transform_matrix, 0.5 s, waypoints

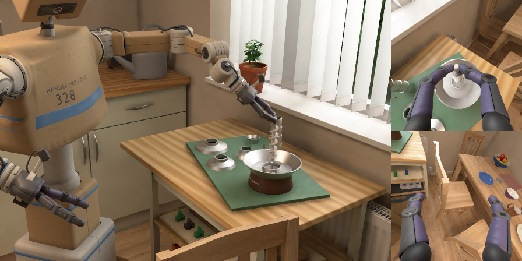R 359 -423 261, 82 28 -50, 46 -84 28, 126, tips 0 -74 146, 0 74 147. L 649 307 264, 76 4 -64, 5 -100 0, 7, tips 0 12 145, 0 -12 146. Base. Camera 857 -1149 776, -29 89 -36, 95 32 1
right matrix: 0.342 0.465 0.817 0.359 0.462 -0.840 0.284 -0.423 0.818 0.281 -0.502 0.261; gripper: 0.126; thumb: 0.000 -0.074 0.146; index: 0.000 0.074 0.147
left matrix: 0.643 0.053 0.764 0.649 0.035 -0.999 0.041 0.307 0.765 0.000 -0.644 0.264; gripper: 0.007; thumb: 0.000 0.012 0.145; index: 0.000 -0.012 0.146
base: 0.000 0.000 0.000

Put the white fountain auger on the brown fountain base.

right matrix: 0.341 0.464 0.817 0.359 0.463 -0.840 0.284 -0.423 0.818 0.282 -0.501 0.261
left matrix: 0.643 0.053 0.764 0.649 0.034 -0.999 0.041 0.306 0.765 0.000 -0.644 0.251; gripper: 0.000; thumb: 0.000 0.003 0.141; index: 0.000 0.002 0.140
